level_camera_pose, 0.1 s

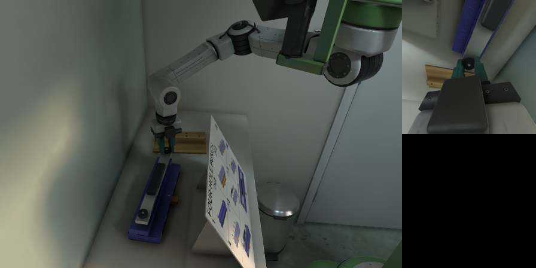R -89 661 841, -1 100 0, -90 0 -43, 26. Base. Camera 769, 3 57 82, 100 -5 0
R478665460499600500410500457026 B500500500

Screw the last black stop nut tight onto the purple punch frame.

R478665460500600500400500502000
